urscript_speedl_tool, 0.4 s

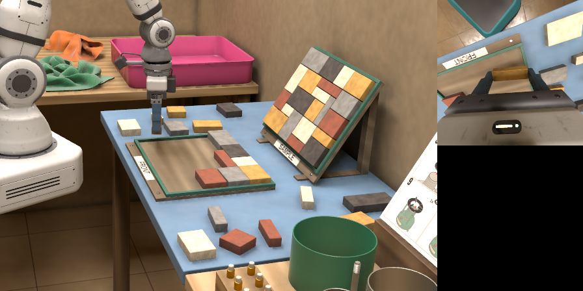R -124 581 1611, 1 100 1, -7 -1 100, 76. Camera 661, 2 37 93, 100 -5 0

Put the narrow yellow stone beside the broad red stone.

speedl(in_tool([-0.082, -0.223, 0.003, 0.00, 0.01, -0.25]), a=5)
rq_move(99)
